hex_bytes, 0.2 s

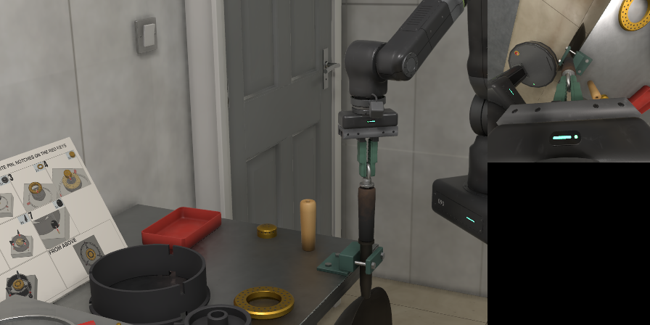R 235 466 1499, 0 100 0, -99 0 -12, 7. Base. Camera 688, -1 28 96, 100 3 0

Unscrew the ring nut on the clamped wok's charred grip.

8048037FD8098032AFFFF800800800
